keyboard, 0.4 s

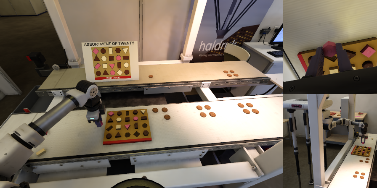R -218 550 385, 0 100 -1, -10 1 100, 25. Base. Head -4 42. Camera 615, 0 67 74, 100 0 0

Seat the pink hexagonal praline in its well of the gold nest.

> d88 f5 s26 x4
